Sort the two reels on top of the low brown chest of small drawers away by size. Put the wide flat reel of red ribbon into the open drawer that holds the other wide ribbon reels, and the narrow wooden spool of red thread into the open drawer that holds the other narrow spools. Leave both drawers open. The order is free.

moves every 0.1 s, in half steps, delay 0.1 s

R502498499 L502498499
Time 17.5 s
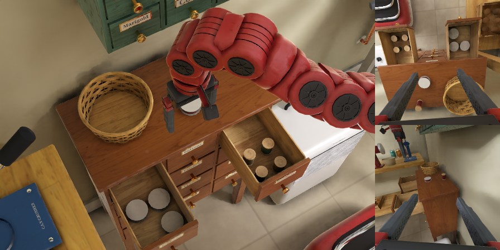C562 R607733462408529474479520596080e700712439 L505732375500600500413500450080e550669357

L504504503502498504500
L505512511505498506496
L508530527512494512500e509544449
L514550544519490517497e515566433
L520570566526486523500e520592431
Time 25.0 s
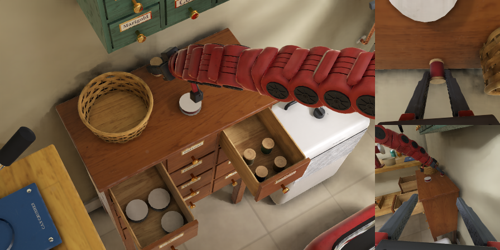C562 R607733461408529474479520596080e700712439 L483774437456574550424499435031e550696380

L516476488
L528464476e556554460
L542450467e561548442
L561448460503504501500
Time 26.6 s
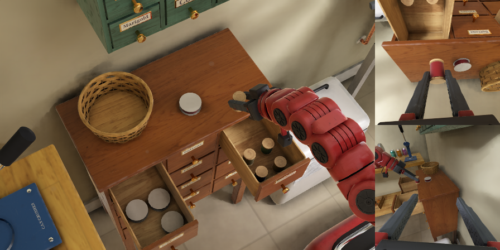C562 R608733462408529474479520596080e700712439 L536763404464577553417499444031e586713327

L575566447496510495500
L553584466496508495500
L528578485496506497500
L515566491496504497500
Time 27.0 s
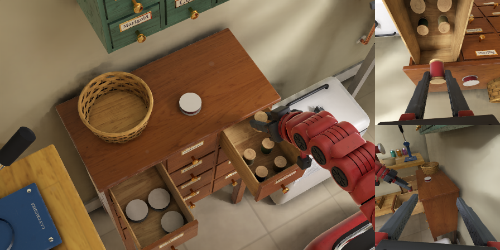C562 R608733462408529474479520596080e700712439 L548773396469578554414501449031e595714317

L507540497497502499500
hold
hold
hold
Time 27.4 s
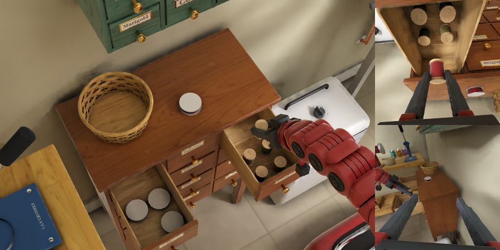C562 R607733461408529474479520596080e700712439 L549780396470579553413501450031e596717318

L501498497
hold
L501500497
L498508501498500501500
L494520507
L489540514496500500500
L484556523495500498500
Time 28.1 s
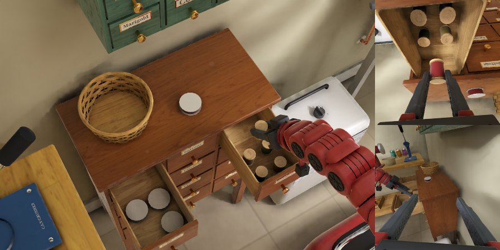C562 R608733462408529474479520596080e700712439 L549781396470580552413500450031e596718319

L481566529494500496500
L477568535492500497500
L478560542
L479554541495500498500
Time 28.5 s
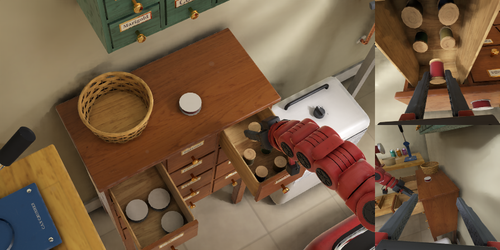C562 R608733462408529474479520596080e700712439 L546791400472582550413501450031e593723326

L483550535
L484544532496500500500
L487542524
L491534522
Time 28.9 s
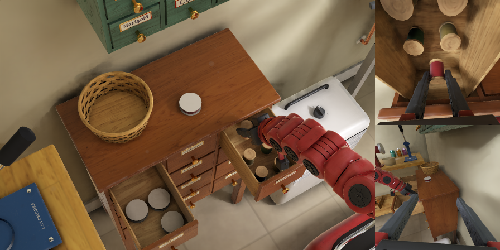C562 R608733462408529474479520596080e700712439 L542800406473583549413501451031e590726335

L491528518
L493520514
L498516505
hold
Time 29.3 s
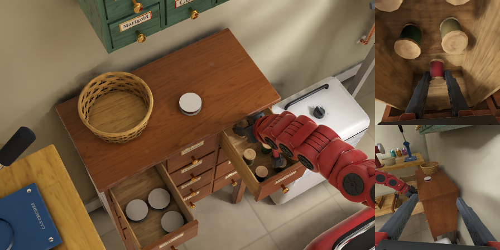C562 R608733462408529474479520596080e700712439 L541805409473584548413500451031e589728342

hold
hold
hold
L502500499500500500518
hold
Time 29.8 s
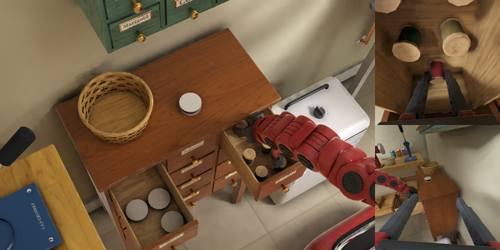C562 R608733462408529474479520596080e700712439 L541806409472583548413500450031e589728342

hold
hold
hold
hold
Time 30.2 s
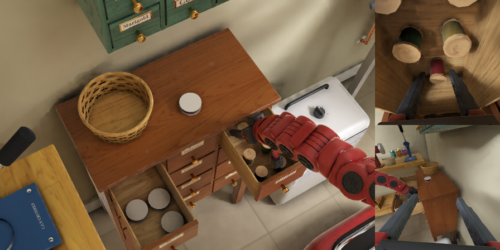C562 R608733462408529474479520596080e700712439 L541806409472583548413500450049e589729342

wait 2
L502486495
L505472487502498499500
L511448473
L522432457504498498500
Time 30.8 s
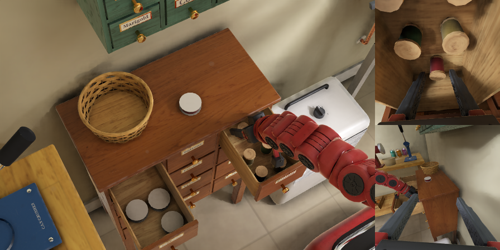C562 R608733462408529474479520596080e700712439 L541804409472583548413500450049e589728341

L529414444505500502500
L533400438508500503507e517456401
L532388441508500503500
L522378452511496504523
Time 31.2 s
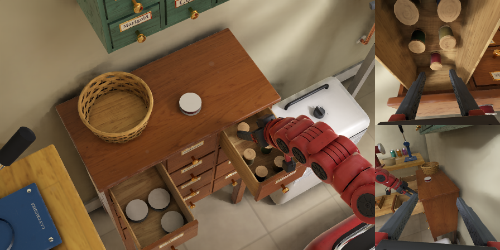C562 R608733461408529474479520596080e700712439 L545791400470582549414499449049e592724329

L507384468510492502500
L484396485508486503511
L451416503505478502500
L416434520505472502500
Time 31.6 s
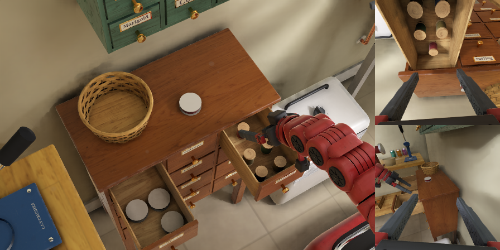C562 R608733462408529474479520596080e700712439 L545773395466579551417500445079e595715318

L386454530503466501500
L369466537502464499500
L372478538499464498500
L383482538497468499500
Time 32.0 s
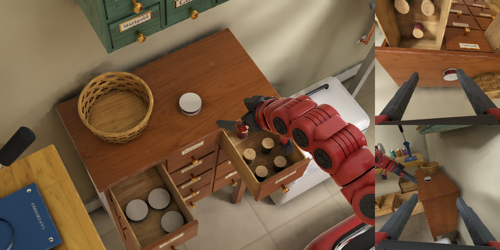C562 R608733462408529474479520596080e700712439 L528766400458578546427501431079e588715326

L408488530498474501500
L435490522498480501500
L461492512
hold
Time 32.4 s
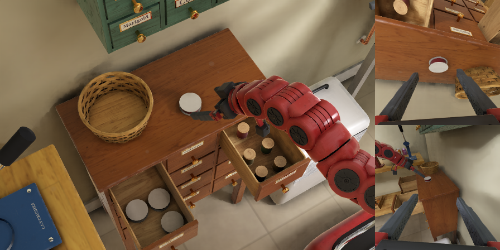C562 R607733462408529474479520596080e700712439 L514765405453579539437501422079e579714339

hold
hold
hold
L495508503
L488518508499500503500
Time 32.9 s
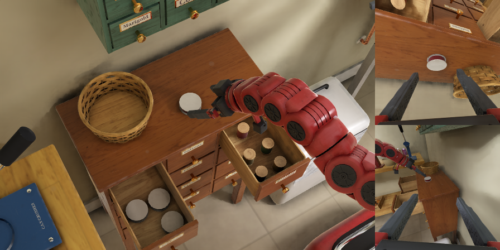C562 R608733462408529474479520596080e700712439 L512765405452579538439501421079e578714341

L478534515
L473544522
L470546525
L472548524498500501497
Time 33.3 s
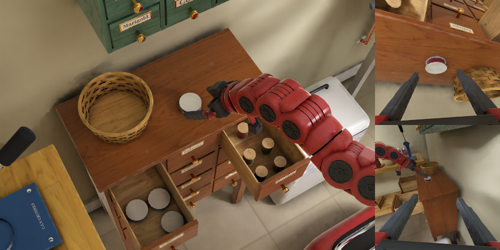C562 R608733462408529474479520596080e700712439 L510769407451579538438500421079e577715344

L476538520
L483532515
L490518511
hold
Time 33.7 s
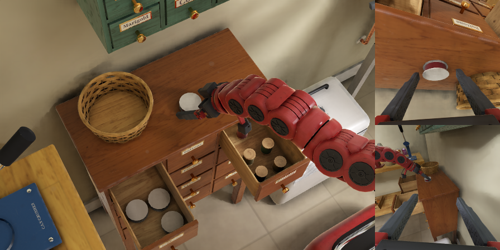C562 R607733462408529474479520596080e700712439 L505777410452579537438500421076e575717351

hold
hold
hold
hold
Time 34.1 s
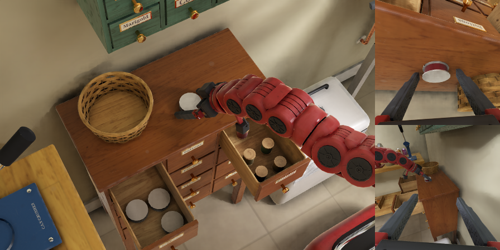C562 R608733462408529474479520596080e700712439 L504778411451579537438499421076e575717352

hold
L501498497500500500460
L501498497500500500460
L501498497502500499460
L502496499502500499460
L502496499500500500460
L502498499500500500490
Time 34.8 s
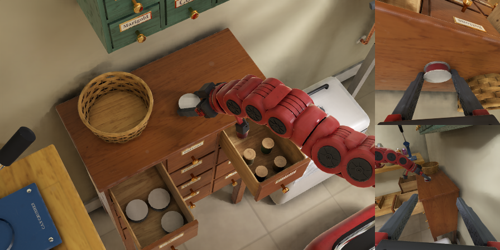C562 R608733462408529474479520596080e700712439 L504778411452579538438500421055e575717352

L503492496500500500490
L503480492502500499490
L501464479
L498450463503504501500
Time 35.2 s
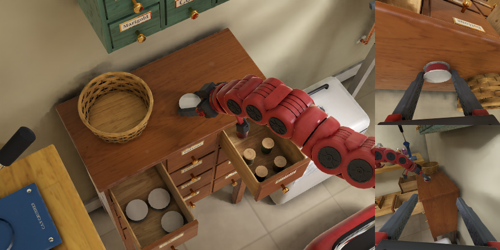C562 R608733462408529474479520596080e700712439 L505777411452579538439500421055e575717351

L486450438501508502500
L474466413500512500500
L459480395500516500500
L450494380502518499500
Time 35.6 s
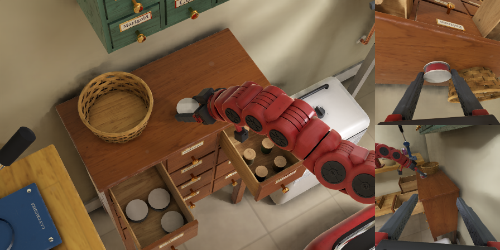C562 R608733462408529474479520596080e700712439 L503770401453579540435500424055e574715343

L445500374503520501500
L441500371503520501500
L442502368501520502500
L443500370501520502500
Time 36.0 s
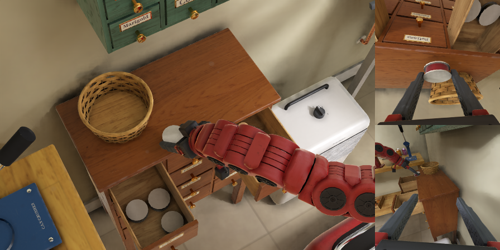C562 R608733461408529474479520596080e700712439 L494770382458578546428501431055e569712331

L444508372499520503500
L444514381499520503500
L451534397497518499500
L461550421495516498500
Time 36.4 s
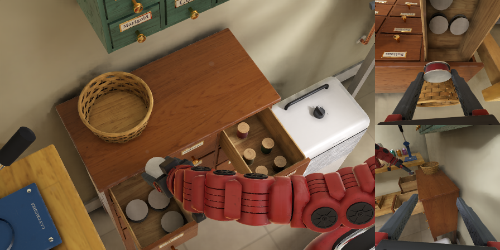C562 R608733461408529474479520596080e700712439 L485772363462577551421501439055e562710323

L470558446495514498500e407456513
L482558471492512497500e413454512
L491544486e421452506
L498524496493508499500e445460501
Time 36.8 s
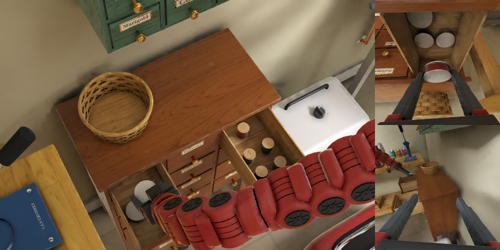C562 R607733461408529474479520596080e700712439 L480782354466578552417501444055e548704323

L501508497e468474502
Le485486501
hold
L504496500
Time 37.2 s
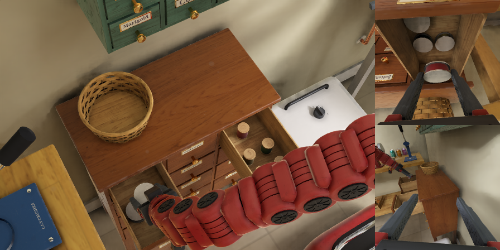C562 R608733462408529474479520596080e700712439 L480784354468579551415500447055e542699323

hold
hold
L503496501
hold
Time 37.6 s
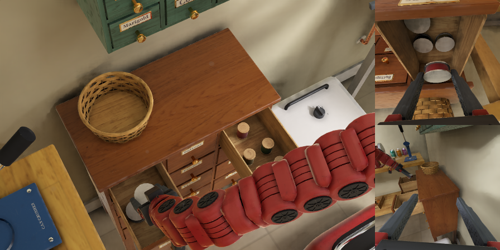C562 R607733461408529474479520596080e700712439 L480784353468580551415500447055e542699323

hold
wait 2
Le499502503
Re499506503 Le503506505
R502496499e502510504 Le507514510
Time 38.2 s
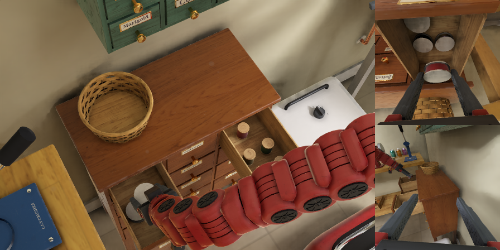C562 R607733461408529474479520596080e700712439 L480784354468580551415500447055e542699323

Re503514505 Le512520512
R504496500e505516506 Le514526511
R504496500e506518508 L500494500500500500500e518532509
Re507522510 L502494499e519536507
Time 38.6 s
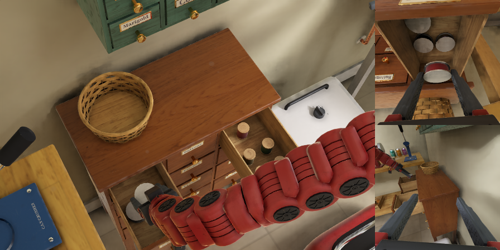C562 R607733461408529474479520596080e700713439 L480784354468580551415500447055e543702325

Re507526510 Le521540501
Re505528511 Le519542498
Re505530511 Le517542494
Re506530513 Le516544492
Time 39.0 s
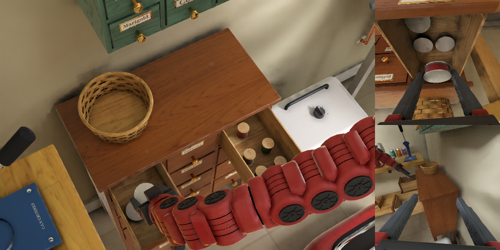C562 R608733461408530474479520596080e701717440 L480784354468580551416500446055e546708325

Re504532514 Le515544489
Re504530514 Le512540488
Re502528514 Le508536489
Re502528514 Le507534488
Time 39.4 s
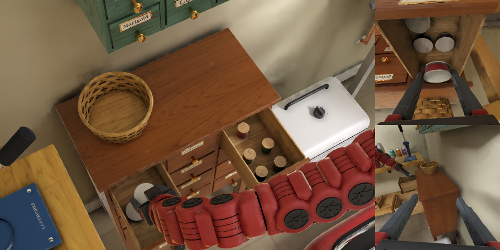C562 R608733462408530474479520596080e703722442 L480784354468580551416500446055e549714324

Re502528514 Le506534488
Re502526514 Le504532489
Re501526515 Le502532490
Re501526515 Le502532490
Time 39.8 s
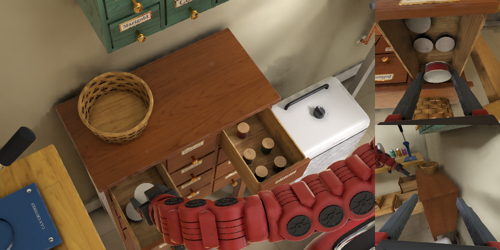C562 R608733462408530474479520596080e703726444 L480784354468580551416500446055e551720322

R502498499e501528515 Le502532490
R501498497e501528515 Le500530491
Re500524513 L502498499e499524494
Re499520512 Le498520496
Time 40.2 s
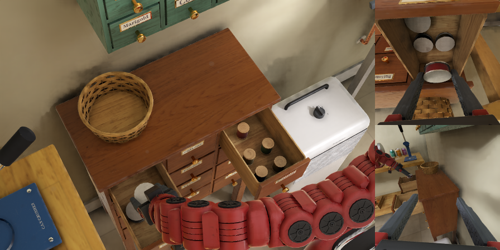C562 R607733462408529474479520596080e704730447 L480784354468580551416500446055e552725320

Re500514509 Le499516498
hold
R502500499
hold
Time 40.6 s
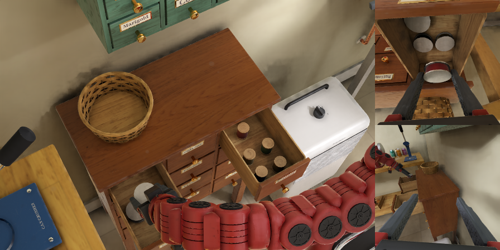C562 R607733461408529474479520596080e704732448 L480784354468580551415500447055e552728319

hold
hold
hold
L499508507e494512505
L494520516497500499500e489520514
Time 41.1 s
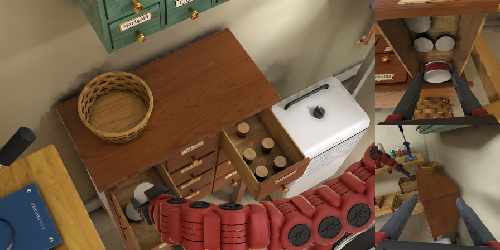C562 R607733461408529474479520596080e704732448 L480784354468580551415500447055e551728319

L485538529496500500500
L476550542495500498500
L473562550493500499500
L473566555492500497500
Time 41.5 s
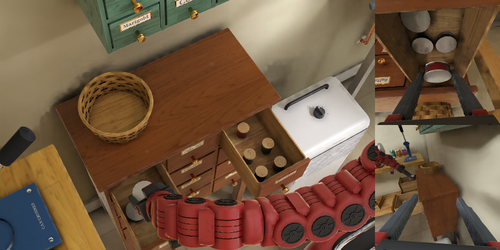C562 R607733461408529474479520596080e704733448 L478789357469581550415500447055e549730323

R504498498 L472564553
L474558552
L479554545499500503500
L482548537503500505500
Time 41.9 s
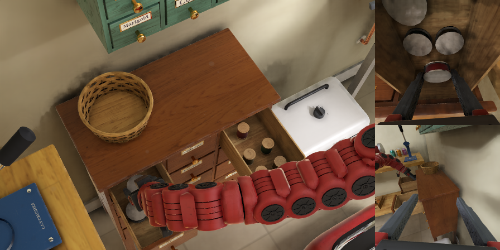C562 R607733461408529474479520596080e704733448 L473799365471582549415501447055e542730334

L488544526505500506500
L490538516
L497534508504498505500
L499526503504498505500
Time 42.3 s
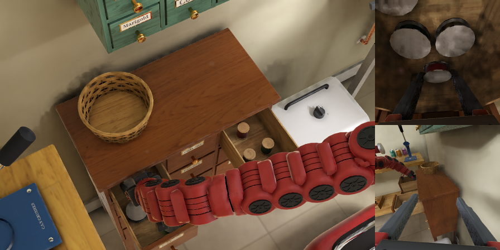C562 R608733461408529474479520596080e704733448 L470807371469581550415500448055e537732337

L503516501
L502508499
hold
hold
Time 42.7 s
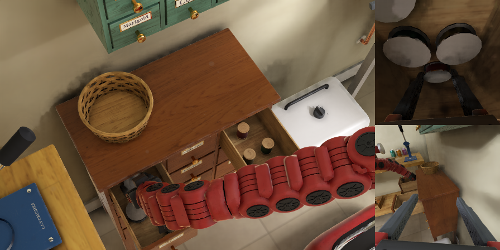C562 R608733461408529474479520596080e704733448 L470810371467579552415500447055e537734337

hold
L502498499500500500500
hold
hold
hold
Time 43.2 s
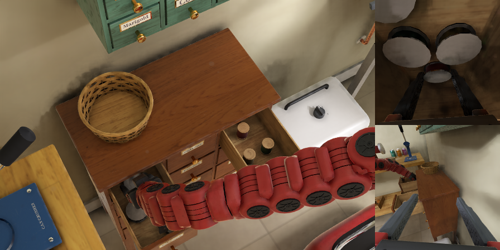C562 R608733461408529474479520596080e704733448 L470810371467579552415499447055e537734336

L502496499
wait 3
L502496499500500500514
L502496499500500500512
hold
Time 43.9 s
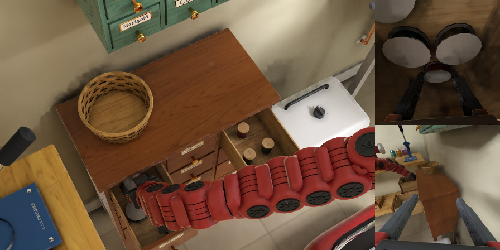C562 R608733461408529474479520596080e704733448 L470810371467579552415499447061e537734336

hold
hold
L504490498499500498500
L505482496498500496500
L508464489495500494500
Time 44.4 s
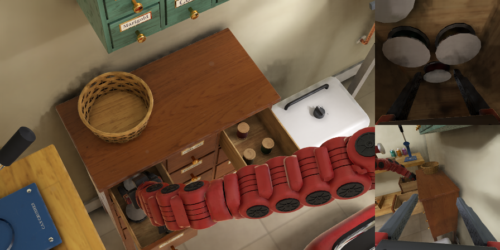C562 R608733461408529474479520596080e704733448 L470810371468579551415500447067e537733336

L514446478492500493500
L523428460
L531416443495500498500
L542410429500500500500
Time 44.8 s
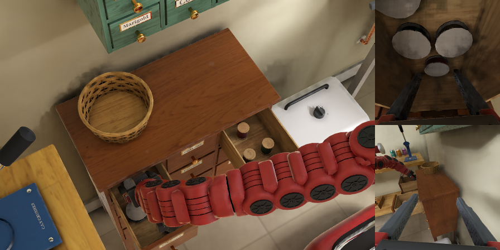C562 R607733461408529474479520596080e704733448 L471804369470582549415501447067e539731337

R502496499 L543400427504500503500
L542392429509498505500e554492390
L542388440511496504500e550492386
L538388449511492504500e543490394
